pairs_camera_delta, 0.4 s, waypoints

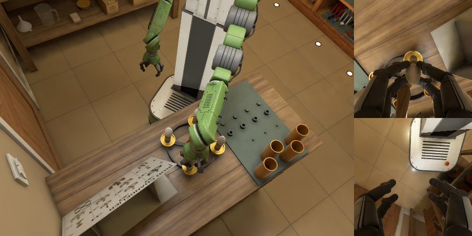R -151 -284 1653, -9 47 88, 92 38 -12, 70, tips 18 -43 147, 18 43 147, -18 43 147, -18 -43 147. L 61 170 1108, -8 47 88, -99 6 -12, 11, tips 19 13 146, 18 -13 146, -18 -12 146, -18 12 146. Base. Camera 2029, 8 -47 -88

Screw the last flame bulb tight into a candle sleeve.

R: position x=+0 y=+0 z=+0 rotation rx=+0.1 ry=-0.1 rz=+0.0 grip=+1 thumb thumb_x=+0 thumb_y=-1 thumb_z=+0 index index_x=+0 index_y=+1 index_z=+0 middle middle_x=+0 middle_y=+1 middle_z=+0 ring ring_x=+0 ring_y=-1 ring_z=+0 | L: position x=+1 y=+0 z=-1 rotation rx=-3.8 ry=+22.6 rz=+41.9 grip=-11 thumb thumb_x=+0 thumb_y=-6 thumb_z=-2 index index_x=+0 index_y=+13 index_z=-6 middle middle_x=+0 middle_y=+10 middle_z=-4 ring ring_x=+0 ring_y=-12 ring_z=-5 | base forward=+0 left=+0 turn_left=+0.0
